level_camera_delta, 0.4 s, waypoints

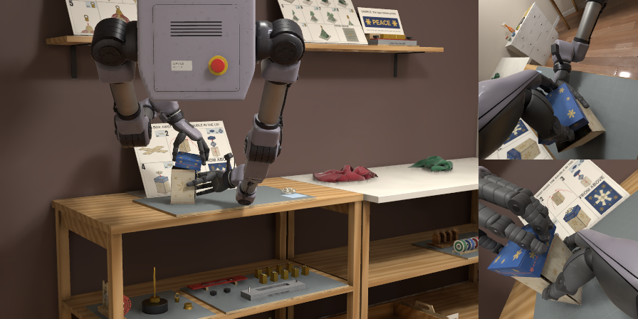R -169 362 2376, -97 24 -6, -6 2 100, 81, tips 15 2 126, 25 98 126, 5 98 126, -15 99 123, -38 93 108. L -175 279 2361, -12 98 13, -99 -12 -1, 84, tips 15 -1 124, 26 -102 126, 5 -99 126, -15 -99 122, -38 -93 107. Base. Camera 443, 0 12 99, 100 0 0

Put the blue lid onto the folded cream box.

R500500500500500500485t501511501i501495501m499495500r499497500l500500500 L499508500500500500485t501475499i505508502m498511500r498504501l499499500 B500500500
